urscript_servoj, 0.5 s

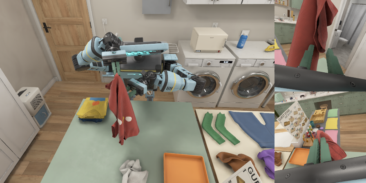R joints 152 22 -70 83 64 -78 48, 625 -63 503, 90 25 -37, 27 -96 0, 4. L joints 129 28 -78 112 24 -47 73, 588 -48 355, 77 -64 0, -64 -77 -2, 30. Torso joints 344. Base. Camera 1199 71 869, -78 -6 -62, -7 100 -1
servoj([2.6511, 0.3889, -1.2261, 1.4502, 1.1200, -1.3530, 0.8386]) # right
rq_move(245) # right
servoj([2.2593, 0.4865, -1.3608, 1.9510, 0.4158, -0.8239, 1.2703]) # left
rq_move(185) # left
set_torso([0.344])
set_base([0.000, 0.000, 0.0000])

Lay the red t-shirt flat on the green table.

rq_move(255) # right
servoj([2.2516, 0.4524, -1.3632, 1.8990, 0.4081, -0.8051, 1.2592]) # left
